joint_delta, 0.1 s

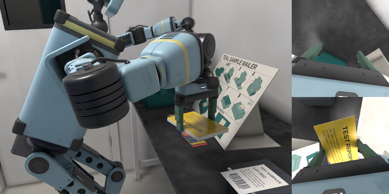R joints 141 89 -101 126 -83 99 -67, 359 -425 970, 0 0 -100, -97 -25 0, 99. L joints 131 36 -91 67 -83 100 -123, 622 289 1032, 0 0 -100, 43 -90 0, 110. Torso joints 387. Base. Camera 110 -978 1235, 18 94 -30, 98 -20 -5

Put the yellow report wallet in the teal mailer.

R500501500500500500499496 L500501500502500500501500 B470531501
